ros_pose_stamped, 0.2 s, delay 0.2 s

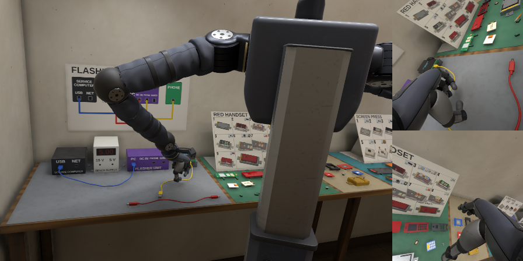R 492 -129 1116, 0 0 -100, 100 0 0, 96, tips 15 -12 123, 21 106 124, 4 106 125, -13 107 122, -28 104 102. L 223 345 844, 6 -3 -100, -95 29 -6, 14, tips 17 -26 106, 17 -68 108, 6 -43 74, -10 -40 66, -22 -39 60. Base. Camera -783 142 1341, 95 15 -27, 18 -98 8
right_pose: {position: {x: 0.4920, y: -0.1293, z: 1.1155}, orientation: {x: -0.708, y: -0.706, z: 0.001, w: 0.001}}
right_gripper: {position: 0.0960}
right_thumb: {thumb_x: 0.0149, thumb_y: -0.0120, thumb_z: 0.1231}
right_index: {index_x: 0.0211, index_y: 0.1056, index_z: 0.1242}
right_middle: {middle_x: 0.0040, middle_y: 0.1063, middle_z: 0.1253}
right_ring: {ring_x: -0.0125, ring_y: 0.1067, ring_z: 0.1216}
right_little: {little_x: -0.0282, little_y: 0.1044, little_z: 0.1022}
left_pose: {position: {x: 0.2228, y: 0.3446, z: 0.8440}, orientation: {x: -0.593, y: 0.804, z: -0.028, w: 0.014}}
left_gripper: {position: 0.0144}
left_thumb: {thumb_x: 0.0173, thumb_y: -0.0261, thumb_z: 0.1063}
left_index: {index_x: 0.0174, index_y: -0.0677, index_z: 0.1076}
left_middle: {middle_x: 0.0064, middle_y: -0.0432, middle_z: 0.0744}
left_ring: {ring_x: -0.0102, ring_y: -0.0402, ring_z: 0.0661}
left_little: {little_x: -0.0215, little_y: -0.0386, little_z: 0.0596}
base: {forward: 0.0000, left: 0.0000, turn_left: 0.000}

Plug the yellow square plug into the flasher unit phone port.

left_pose: {position: {x: 0.1994, y: 0.3337, z: 0.8338}, orientation: {x: -0.377, y: 0.926, z: -0.032, w: 0.017}}
left_gripper: {position: 0.0147}
left_thumb: {thumb_x: 0.0174, thumb_y: -0.0264, thumb_z: 0.1066}
left_index: {index_x: 0.0177, index_y: -0.0678, index_z: 0.1077}
left_middle: {middle_x: 0.0064, middle_y: -0.0441, middle_z: 0.0737}
left_ring: {ring_x: -0.0102, ring_y: -0.0402, ring_z: 0.0660}
left_little: {little_x: -0.0212, little_y: -0.0386, little_z: 0.0597}
